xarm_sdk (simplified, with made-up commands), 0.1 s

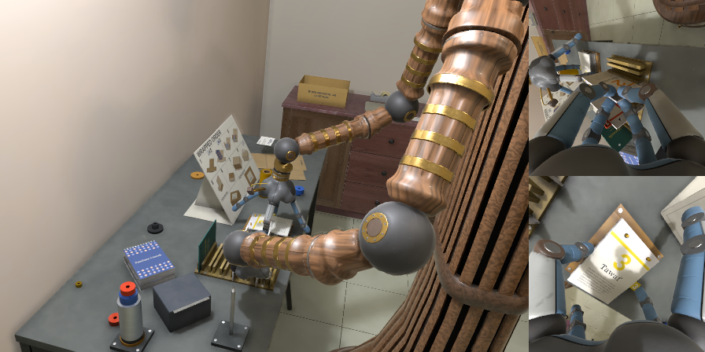R 497 -203 40, 11 -1 -99, 1 -100 1, 116, tips 0 -67 179, 133 0 168, 0 69 179, -134 0 168. L 464 90 98, 0 -74 -67, -71 47 -52, 12, tips 0 15 179, 16 0 179, 0 -17 179, -16 0 179. Base. Camera 263 1052 878, 19 -87 -46, -97 -25 7
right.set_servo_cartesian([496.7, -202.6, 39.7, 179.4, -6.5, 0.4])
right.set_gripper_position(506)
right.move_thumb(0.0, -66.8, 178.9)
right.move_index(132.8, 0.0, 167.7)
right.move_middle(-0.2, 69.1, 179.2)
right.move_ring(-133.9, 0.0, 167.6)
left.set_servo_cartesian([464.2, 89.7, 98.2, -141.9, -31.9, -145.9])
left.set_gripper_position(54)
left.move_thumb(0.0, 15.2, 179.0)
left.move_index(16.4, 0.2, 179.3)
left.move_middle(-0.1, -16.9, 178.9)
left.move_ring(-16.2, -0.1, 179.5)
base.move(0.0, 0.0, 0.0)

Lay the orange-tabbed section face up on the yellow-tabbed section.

right.set_servo_cartesian([496.9, -202.6, 33.1, 179.5, -6.5, 0.4])
right.set_gripper_position(442)
right.move_thumb(0.0, -63.7, 178.0)
right.move_index(132.4, 0.0, 167.9)
right.move_middle(-0.2, 64.1, 178.9)
right.move_ring(-138.0, 0.0, 164.2)
left.set_servo_cartesian([464.5, 89.6, 98.7, -141.9, -31.9, -145.8])
left.set_gripper_position(28)
left.move_thumb(0.0, 14.2, 179.0)
left.move_index(11.8, 0.2, 179.1)
left.move_middle(-0.1, -11.9, 178.9)
left.move_ring(-14.2, -0.1, 179.5)
